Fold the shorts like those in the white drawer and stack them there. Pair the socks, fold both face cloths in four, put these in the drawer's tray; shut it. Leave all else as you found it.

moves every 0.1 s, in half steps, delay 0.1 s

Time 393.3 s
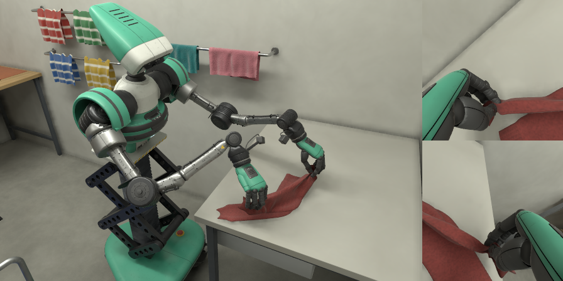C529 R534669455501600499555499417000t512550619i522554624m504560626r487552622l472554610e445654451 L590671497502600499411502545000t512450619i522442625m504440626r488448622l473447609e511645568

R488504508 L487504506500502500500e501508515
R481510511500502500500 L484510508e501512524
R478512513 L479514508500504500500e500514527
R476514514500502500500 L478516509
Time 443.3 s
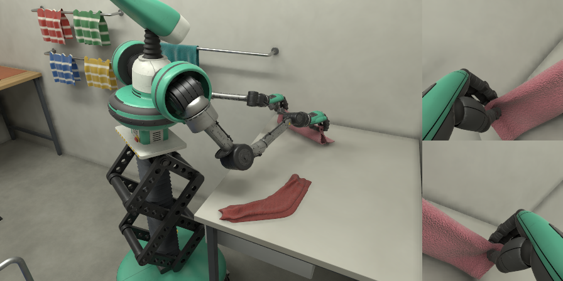C529 R619667576545584530571446546000t510542623i518556626m502556626r488552620l473551609e520649492 L587669624545584529430554453001t516459623i520441626m504444625r488448620l473447609e465633619

R457544471510500485500 L457544471510500485500i501520492
R458544472507500486500 L458542472510500485500
R464536479506500487500 L465534477509500487500e472522498
R472526484507500490500m503489495 L472526484507500490500m500509496l500501500e481512500
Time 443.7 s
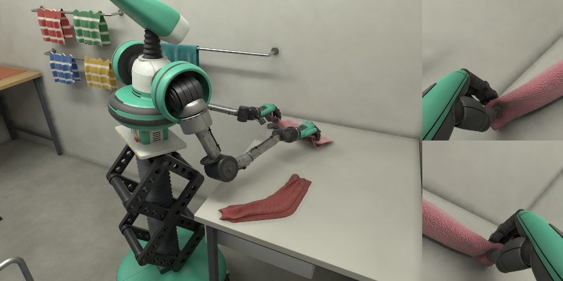C529 R609676570555576535564435541000t510542623i518556626m502556626r488552620l473551609e503658486 L577678618554576536437565458000t517458623i523441626m504444625r488448620l473447609e456642618

R485512490 L487514491
R495504497 L495504497
Lt502473487
hold
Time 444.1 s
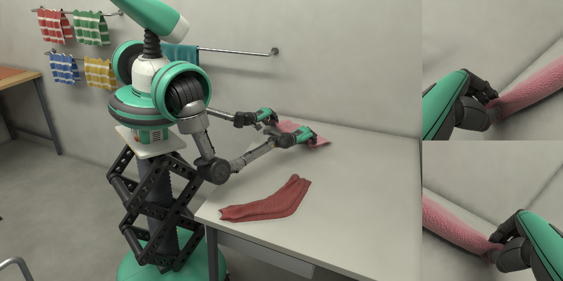C529 R607678569556574537562433540000t510542623i518556626m503556626r488552620l473551609e500658486 L575680617556574537438567459000t517458623i523441626m503445625r488448620l473448609e454643617

hold
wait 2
R493506496502498497500 L495506497502500497500
R487512491502498494500 L489512491503502495500
R483516489502500494500 L486516488503502495500
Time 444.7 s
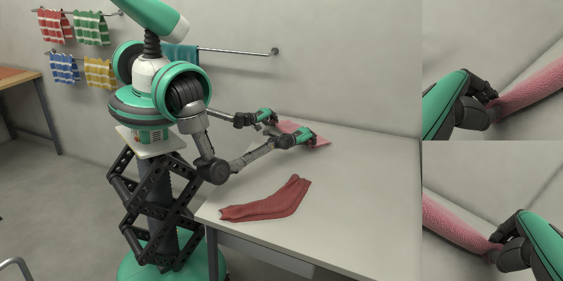C529 R607679568557573538561432540000t510542623i518556626m503556626r488552620l473551609e499659486 L575681616557573538439568460000t517458623i523441626m503445625r488448620l473448609e454643617

R485514490503500495500 L487514491502500494500
R490508493 L491510496
L497502498501500498500
hold
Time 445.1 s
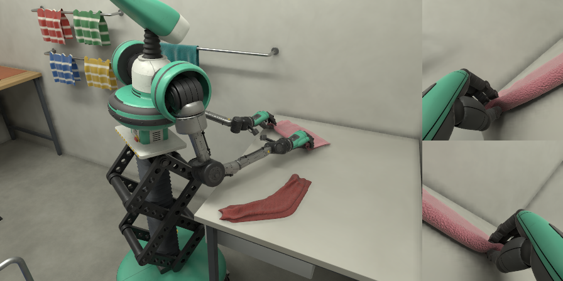C529 R604681566559571539559429539000t510542623i518556626m503556626r488552620l473551609e495660486 L573683615559571538441571461000t517458623i523441626m503445625r488448620l473448609e452645616

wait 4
Rt508525489i502482493m501490495 Lt501476488i496519492m501508496r500499500
Rt507514495i502490496m501494497r500502501l499504500 Lt500488495i497512496m501504498r499497501l499496500
R498498499t505497501i501501499m501502499r500508502l499508500 L497498501t499504500i499502498m501497500r499492502l499492500
R498496499t504495501m501500499r500505502l500507500 L496496499t499506501i500502499r499495502l500493500
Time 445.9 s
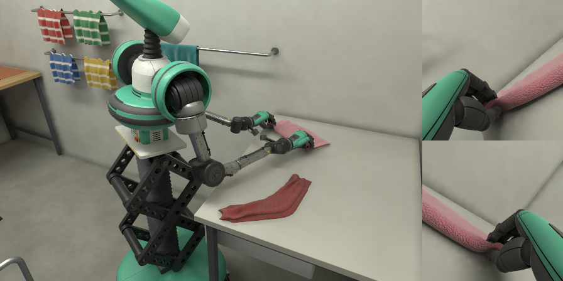C529 R604681566559571539559429539000t511541623i521556626m503557626r488554620l472553609e495660486 L573683615559571538441571461001t516458623i521441626m504444625r488446620l472446609e452645616

R498496499t504488501i500507499m501505498r500508501l500508500 Lt498513501i500496499m500492500r500492501l500491500
R497496501t504493501i500503500m500502499r500501500l500504500 L498498499t499508501i500498500m500496500r500498500l500496500
Rt502490501i500508500m500508500r500506500l500508500 L497498498t499510500i500493500m500493500r500493500l500492500
R498498499t500497500r500503500l500505500 L497496498t500502500i500497500m500498500r500497500l500496500
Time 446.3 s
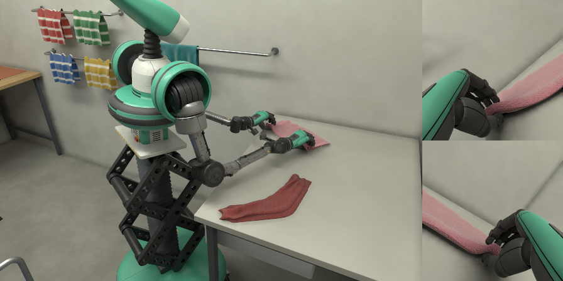C529 R604680566559571539559429539015t516532624i521561625m504561625r488561622l472561609e495660485 L572683615559571538441571461016t515469624i521438625m504438625r487439622l472437609e451645617

R498498499t499492500i500511499m501511500r500509500l500509500 Lt500506500i500493500m500494500r500492500l500492500
R498498499t499490500i500512499m501512499r500508500l500509500 L498498499t501507500i500493500m500493500r500493500l500493500
Rt499489500i500510499 Lm500494500r500494500l500494500
Rt499490500i500506500m500506500
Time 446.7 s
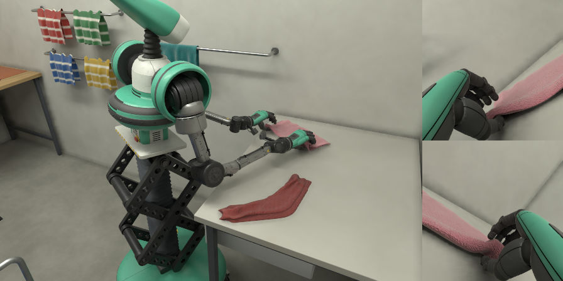C529 R604680566559571539559429539033t515526624i521574624m505574624r488570622l472572609e494660485 L572682615559571538441571461029t515475624i521430625m504430625r487430622l472428609e451645617

Rt499490500i500502500m500502500 Lt500505501
R498504499500500500500i500499501m499499501
Rt499491501i500498501m499498501 Lt500506501
Ri500496501m500497501
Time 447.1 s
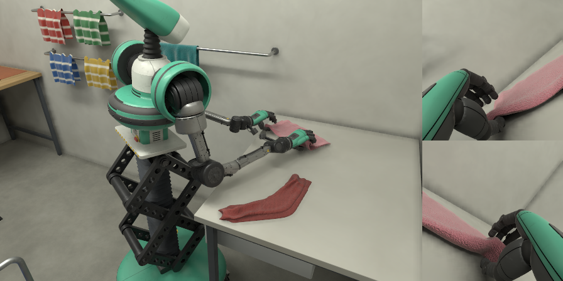C529 R603679566559570539559429539039t515523623i521577625m504577625r488571622l472574609e494660485 L572682614559571538441571461032t515475624i521429625m504428625r487428622l472426609e451645617

Ri500496500m500496500
Rt500491502i500496500m500496500 Lt500507501
hold
Lt499508501
hold
R497506498t500488501i500502500m500502500r500503500l500502500 L497502498t499511500i500498500m500498500r500497500l500497500
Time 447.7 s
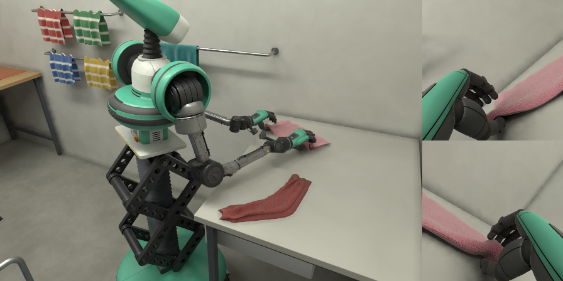C529 R603679566559570539559429539034t515523624i521572625m504572625r488571622l472574609e494660485 L572682614559571538441571461032t515476624i521429625m504428625r487428622l472426609e451645617

R484506487 L483502489
R472502477t500486501i500502500m500502500l500502500 L470498480501500503500t500512500i500498500m500498500
R459486468498500503500t499486501 L458482470
R454468468t499485501i500502500m500502500r500502500l500502500 L452462471499498504500t500512501i500498500m500498500r500499500l500499500
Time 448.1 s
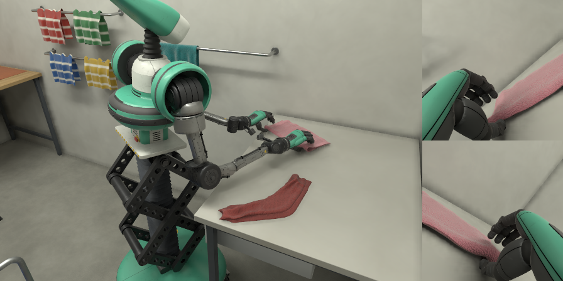C529 R599679563559571539559429539039t515520625i521574625m504574625r488574622l472576609e491660482 L567681612559571539440570461040t515481624i521426625m504426625r487425622l473423609e448646618

R462450475497502505500t499490500 L458446480497498505500t500504501e472498525
R471436486497502505500t500503500i500502500m500502500r500502500l500502500 L467436492496500507500t500497500i500498500m500498500r500498500l500498500
R476428493496500507500t501508499 L472430498496500507500t500494500
R477426495496500507500t501503500i500499500r500502500l500502500 L473428501496500507500i500498500m500498500r500497500l500497500
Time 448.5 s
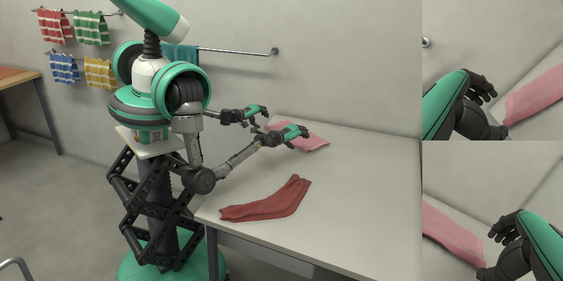C529 R591668559557574537562433540051t515510625i521576625m504576625r488576622l472578609e487659473 L559669608556574537438567459048t515487625i521424625m504424625r487424622l473422609e442646622

R481424497496500507500t501516498i499492499m500497499 L474426502496500507500l500498500e493484524
R481422500496500507500t500501500i500503500m500502500r500502500l500502500 L476424503496500507500t500500499i500498500m500498500l500498500e500482526
R481422507497500505500i500505500 L477424509496500507500t500501500e501482524
R480426508497500505500 L476428511497500508500t500501500e500482522
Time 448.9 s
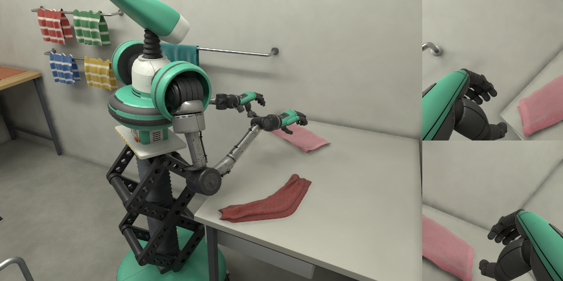C529 R586652558553578534565437543041t515519624i521574625m504576625r488578622l472580609e491657469 L553653608552578534435563457047t515484624i521422625m504422625r487422622l473419609e441643627

R480426513497500505500t500498500 L476428515e500480522
R478428515498500506500 L476430515498500503500
R479430517 L475432520497500505500
R480430520498500503500 L477430521497500505500
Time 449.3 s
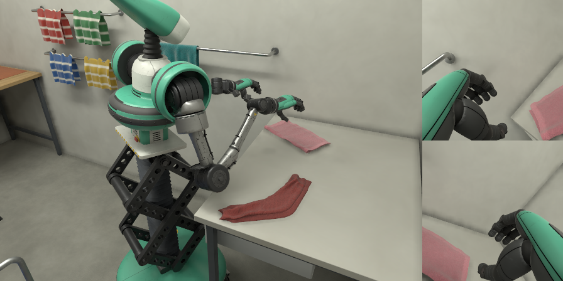C529 R581637561550580533567440544048t515516625i521578625m504578625r488579622l472581609e498657472 L548638611550580533433560456048t515485624i521422625m504422625r487422622l473419609e440640632

R478430522497500505500 L476432522498498503500
R477430523497500505500 L476432525498498503500e505474522
R478432526498500503500 L477432528497500505500e503470524
R479430529499500504500 L477432531e503470524
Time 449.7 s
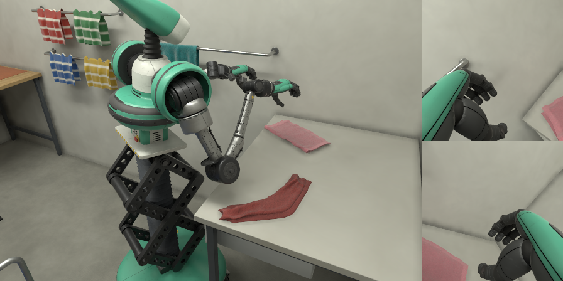C529 R576620566547583531569444546048t515516625i521578625m504578625r488579622l472581609e510655485 L542622617547583531431556455048t515485624i521422625m504422625r487422622l473419609e441633637

R476430532498500506500 L476434532498500503500
R478436533 L476436532497500505500
R483446529498500503500e542470552 L481446528
R486460522 L488462521
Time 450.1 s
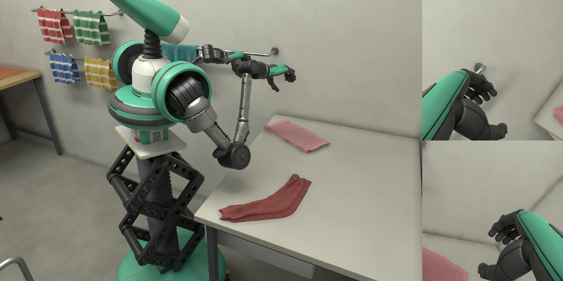C529 R571608572545584530570446546048t515516625i521578625m504578625r488579622l472581609e518651496 L537610623545584529429554454048t515485624i521422625m504422625r487422622l473419609e441629641

R492478512 L495478511
L498492503
hold
hold
R500498500 L500498500
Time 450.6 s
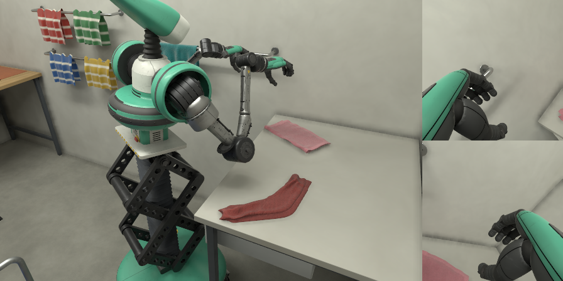C529 R570604574544585529571447547048t515516625i521578625m504578625r488579622l472581609e522647501 L536606625545585529429553454048t515485624i521422625m504422625r487422622l473419609e441627642

R498486499e492490504 L498486499e508506481
R498468499e485474509 L498468499e511506462
R498452496e482460510 L499452497e512498453
R498450496e485456509 L499448497e513490451
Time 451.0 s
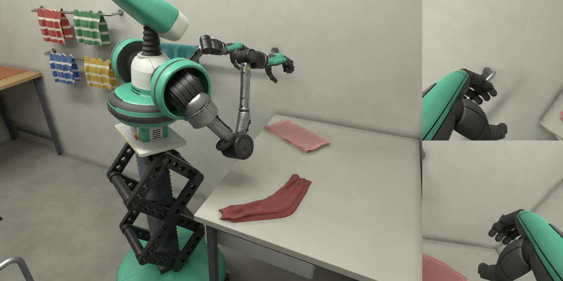C529 R570600574544585529571447547048t515516625i521578625m504578625r488579622l472581609e521645503 L536601625545585529429553454048t515485624i521422625m504422625r487422622l473419609e443628639

R500456500e485458509 L499454497e512488453
R502466501e481462504 L502466501e504490454
R503482502e478476500 L503482502e498500456
R502498501e486492500 L502496501e500508467
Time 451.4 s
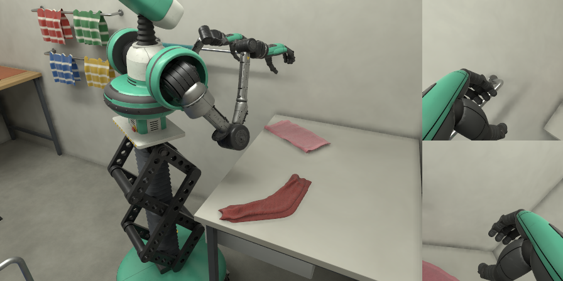C529 R570590574544585529571447547048t515516625i521578625m504578625r488579622l472581609e518635504 L536592625544585529429553453048t515485624i521422625m504422625r487422622l473419609e445625629

Le503510485
hold
L500496500500500500500
hold
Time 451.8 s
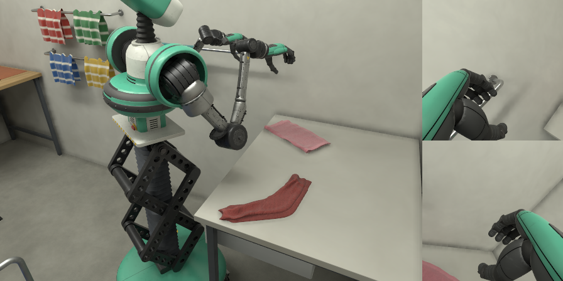C529 R570591574544585529571447547048t515516625i521578625m504578625r488579622l472581609e516635504 L536593625544585529429553453048t515485624i521422625m504422625r487422622l473419609e445627624

B500502502
B499507506
L499500502 B497514513
B495522520
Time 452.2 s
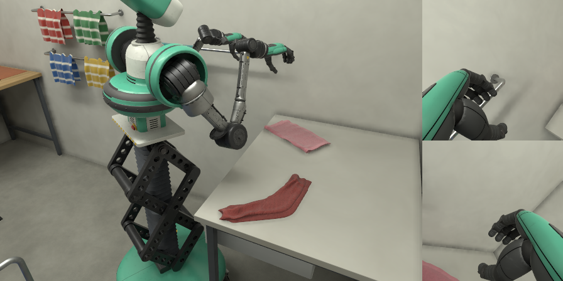C529 R569591576544585530570447547048t515516625i521578625m504578625r488579622l472581609e515635506 L535592627544585530430553453048t515485624i521422625m504422625r487422622l473419609e444627625

B494529527
B493535533
B491540538
B490545542
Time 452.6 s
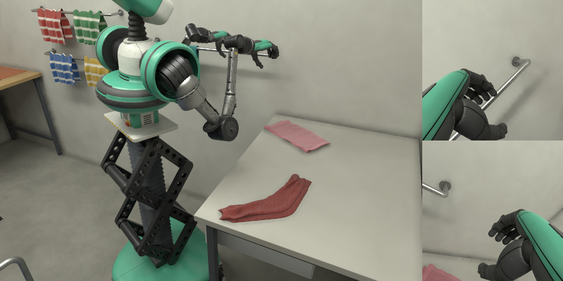C529 R552591600541585534565447554048t515516625i521578625m504578625r488579622l472581609e506635525 L513593647540585534435553446048t515485624i521422625m504422625r487422622l473419609e422627636

B489549545
B488551548
B487553550
B487553551
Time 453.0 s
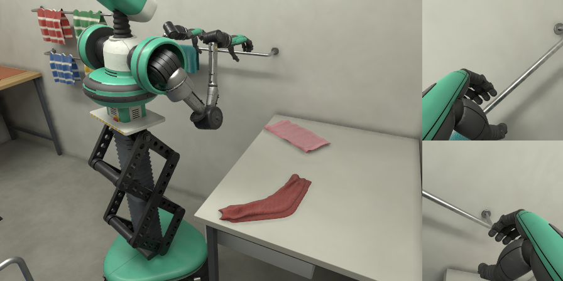C529 R529591626536585539558447562048t515516625i521578625m504578625r488579622l472581609e494635543 L484593668536585539442553438048t515485624i521422625m504422625r487422622l473419609e399627645

B488553550
B489551548
B489548545
B490544541
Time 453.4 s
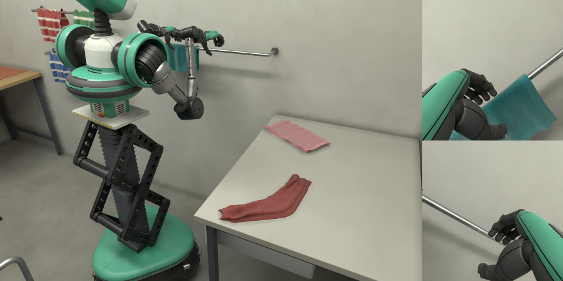C529 R497591653530585544548447570048t515516625i521578625m504578625r488579622l472581609e475635566 L446593688530585544452553430048t515485624i521422625m504422625r487422622l473419609e366627653

B491539537
B493534532
B494528526
B496521519
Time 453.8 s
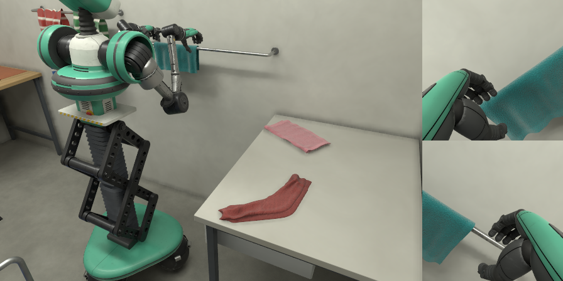C529 R471591670526585547541447574048t515516625i521578625m504578625r488579622l472581609e458635582 L418592699526585547459553426048t515485624i521422625m504422625r487422622l473419609e340627656

B497513513
hold
hold
hold
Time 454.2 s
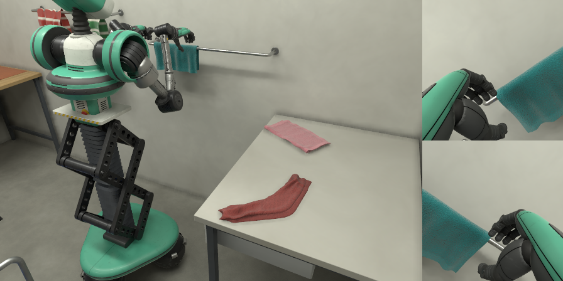C529 R463591674524585547538447576048t515516625i521578625m504578625r488579622l472581609e452635587 L409592702524585547462553424048t515485624i521422625m504422625r487422622l473419609e330627656

hold
hold
hold
hold
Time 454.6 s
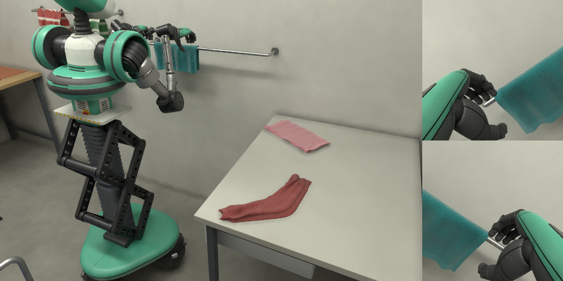C529 R464591674524585547538447576048t515516625i521578625m504578625r488579622l472581609e452635587 L410592702524585547462553424048t515485624i521422625m504422625r487422622l473419609e331627656

hold
hold
R503494510e510492506 L506494508
R502490521e520484512 L509488518
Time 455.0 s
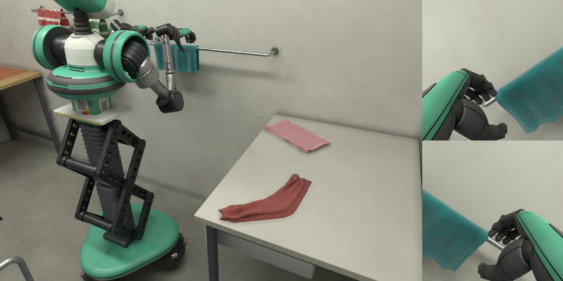C529 R464591674524585547538447576048t515516625i521578625m504578625r488579622l472581609e452635587 L410592702524585547461553424048t515485624i521422625m504422625r487422622l473419609e331627656

R505488531e529476517 L514484527
R507490537e532472515 L519486533
R510492538e525476514 L523490536
R514496536e522480512 L520496535
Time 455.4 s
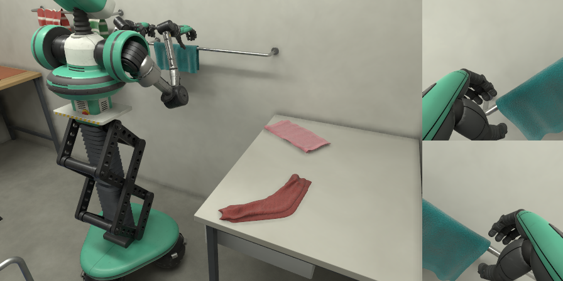C529 R466589682524585547539447576048t515516625i521578625m504578625r488579622l472581609e458629590 L414589709524585547461553424048t515485624i521422625m504422625r487422622l473419609e335623659

R515504535e514486506 L517506534
R516512532e506494504 L517512534
R514516527 L514514529
R510516520 L510514520
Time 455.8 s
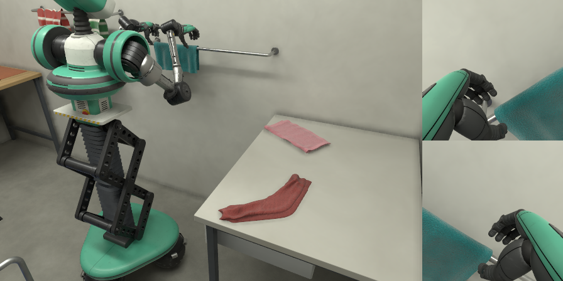C529 R469590688524585547539447576048t515516625i521578625m504578625r488579622l472581609e460627592 L417591715524585547461553424048t515485624i521422625m504422625r487422622l473419609e336622659

R505508509 L505508509
R501502502 L501504502
hold
hold
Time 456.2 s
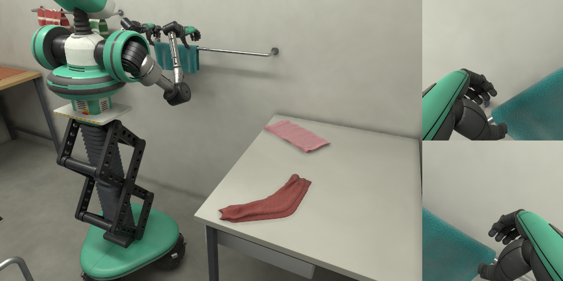C529 R470592690524585547539447576048t515516625i521578625m504578625r488579622l472581609e460627592 L418593717524585547461553424048t515485624i521422625m504422625r487422622l473419609e336622659

R500500500 Lt500499500
R501504502 L501502502
R502508504i500499500r500499500 L503506505l500501500
R503508505 L503508505i500501500m500501500
R503508505 L503508505
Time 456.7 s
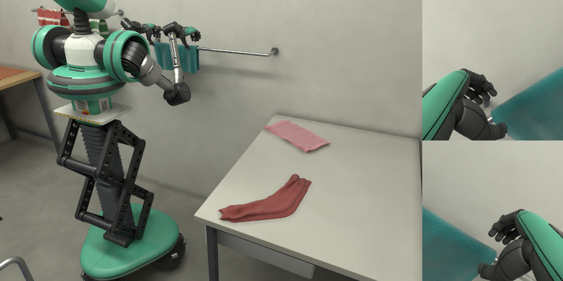C529 R470593690524585547539447575048t515516625i521578625m504578625r488579622l472581609e460627591 L418594718524585547462553424048t515484624i521422625m504422625r487422622l473419609e336622659

R501508506 L503508505
R501510506t500501500m500499500l500499500 L503510505t500499500r500501500
R503510505 L503510505
R503510505 L503508505
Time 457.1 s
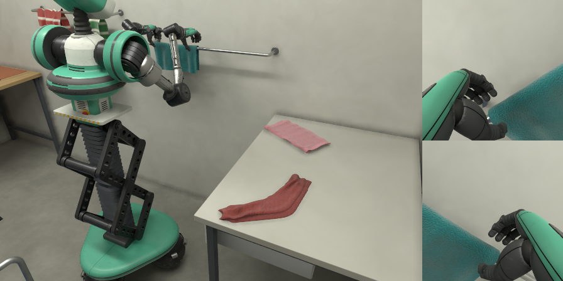C529 R471595692524585547539447575047t515516625i521578625m504577625r488578622l472580609e459628591 L419596719524585547462553424046t515484624i521423625m504423625r487422622l473420609e336623659

R503508505 L503508505
R503508505t500501500i500499500r500499500 L503508505t500499500i500501500m500501500l500501500
R503510505 L502508504
R503510505 L502508504
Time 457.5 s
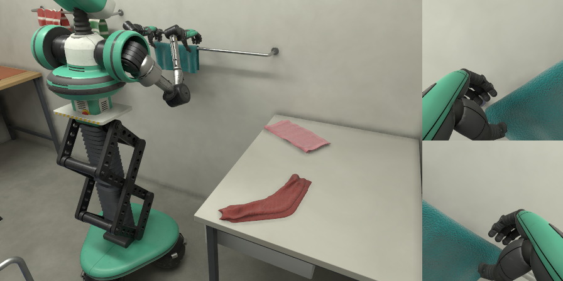C529 R471597693524585547539447575046t515516625i521577625m504577625r488578622l472580609e459628591 L420598720524585547462553424046t515484624i521423625m504423625r487422622l473420609e336623658

R503510505 L501508506
R503508505m500499500l500499500 L501510506r500501500
R501508506 L503510505
R501508506 L503508505
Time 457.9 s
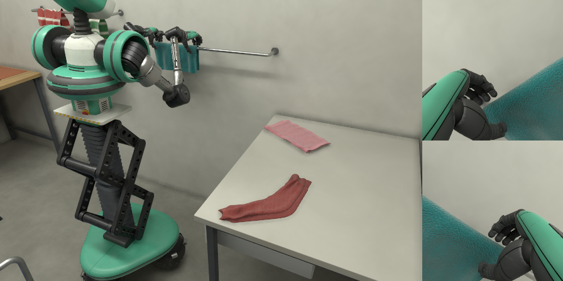C529 R472599694524585547539447575045t515517625i521577625m504577625r488577622l472580609e459629590 L420599721524585547462553424044t515483624i521424625m504424625r487423622l473421609e335624658

R502508504 L502504504
L501502502
hold
hold
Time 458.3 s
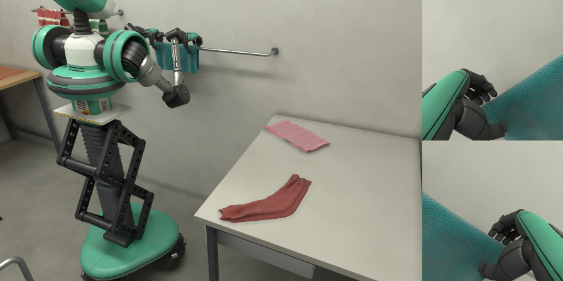C529 R472600695524585547539447575044t515517625i521577625m504576625r488577622l472579609e459629590 L420601722524585547462553424044t515483624i521424625m504424625r487423622l473421609e335624658

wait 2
Rt500503500i500497500m500497500r500497500l500497500 Lt500497500i500503500m500503500r500503500l500503500
Rt500504500i500498500m500499500r500494500l500494500 Lt500496500i500502500m500501500
Rt500508499i500496500m500498500r500494500l500494500 Lt500491499i500504500m500502500l500503500
Rt500501500i500499500r500498500l500498500 Lt500499500i500501500r500503500l500504500
Rt500504499i500497500m500497500r500496500l500497500 Lt500496499i500504499m500503499r500506500l500506500
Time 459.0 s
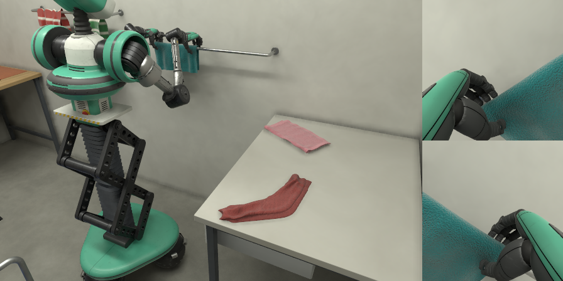C529 R472600695524585547539447575036t515523624i521573625m504574625r488571622l472573609e459629590 L421601722524585547462553424036t515477624i521427625m504426625r487426622l473424609e335624658

Rt500501500r500499500l500499500 Lt500500501i500503500m500503500r500503500l500502500
Rt500502500i500499500m500499500r500497500l500497500 Lt500499500i500501500m500501500r500503500l500503500
Rt500506499i500497499m500499499r500498500l500497500 Lt500495499i500502500m500501500r500502500l500503500
Rt500511498i500495499m500497499r500497500 Lt500499500i500501500r500501500l500502500
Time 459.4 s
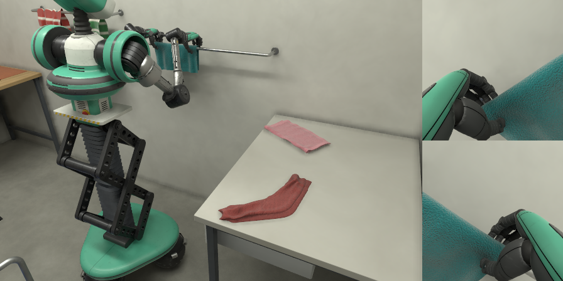C529 R472600695524585547539447575033t515524624i521571625m504572625r488569622l472571609e459629590 L421601722524585547462553424032t515476624i521429625m504428625r487431622l473429609e335624658

Ri500495499 Lt500495500i500503500m500501500r500503500l500502500
Ri500496500m500497500l500499500 Lt500492498i500504499m500502499l500502500
Rr500498500l500498500 Lt501491498i500505499m500503500r500503500l500503500
Ri500498500m500498500r500497500l500497500 Lt501493498i500504499m500503500r500502500
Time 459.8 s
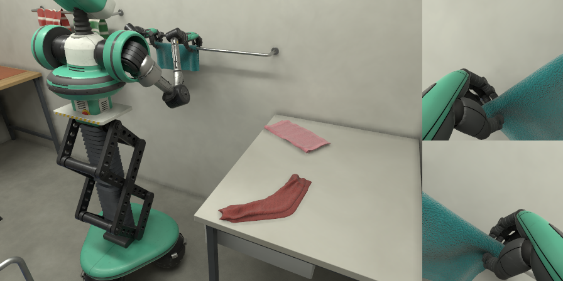C529 R472600695524585547539447575020t515532623i521566624m504568624r488567622l472569609e459629590 L421601722524585547462553424024t515470623i521433625m504430624r487434622l473432609e335624658

Rt501505499i500497500m500498500 Lt501493498i500504499m500503500
Rm500498500r500497499l500498500 Ll500501500
Rt501506499i500497500m500498500r500497499l500498500 Li499505500r500501500
Ri500496499m500498500r500496499 Lm500501500l500501500
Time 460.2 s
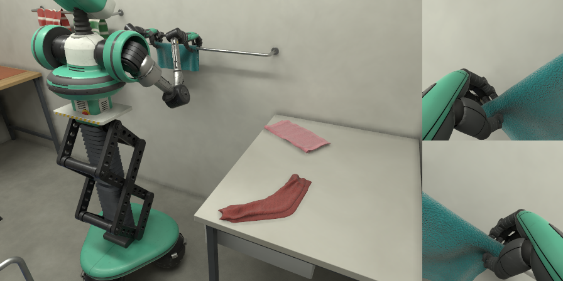C529 R472600695524585547539447575018t516533623i521565625m504566625r488566622l472566609e459629590 L420601722524585547462553424022t516469623i521433625m504432625r487435622l473433609e335624658

Rt500507499m500498500l500498500 Lt500493499i500505499r500502500
Ri500496499m500497500r500496499 Lt500492499m500502500l499502500
Rt500508498i500496499r500495499l500498500 Li500506498r500502499
Ri500495499m500497499 Lt501491498m500502500r500502499l500502500
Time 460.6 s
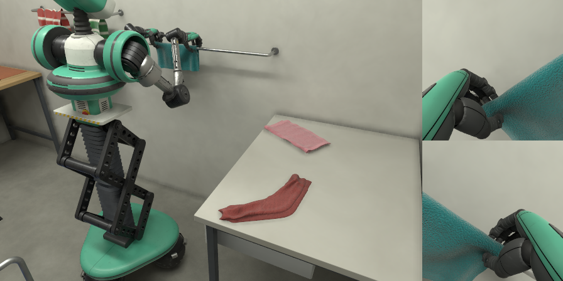C529 R472600695524585547539447575016t515533624i521564625m504565625r487565622l472563609e459629590 L420601722524585547462553424021t515469624i521434625m504433625r487436622l472435609e335624658

Rr500497499 Lm500503500r500502500
Lt501490497m500503499r500502500l500501500
hold
Rl500499500 Li500507499
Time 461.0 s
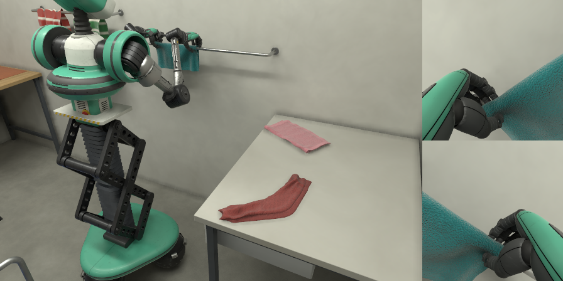C529 R472600695524585547539447575016t515533623i521564625m504565625r487565622l472562609e459629590 L420601722524585547462553424020t515469624i521434625m504434625r487437622l473436609e335624658

R499498498
hold
Rt501510497i499494498m500497499 Lt501489497m500503499l500501500
R499496498t501511497 L499498498t501487497i499508498r500502500
hold
R498494496 L498496496t501487496m500504499r501503499
Li500509498r501504499
R497492495m501496499 L498494496t501487496
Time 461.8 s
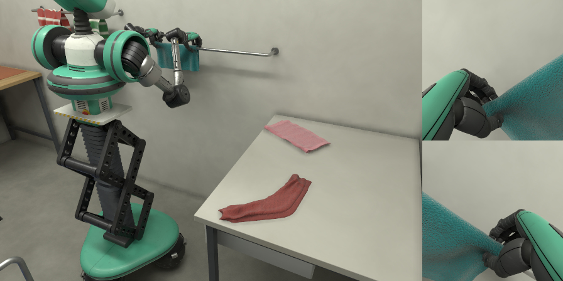C529 R472600695524585547539447576016t515533624i521564625m504565625r487565622l472561609e459629590 L421601722524585547461553424020t515469624i521434626m504434625r487438622l472437609e335624658

R497490495 Lr500503499
R497490495i500493499 L497492495t501486496r500503499l500501500
R496490493 L496492493
R496488493t501513496i500493498 L496490493
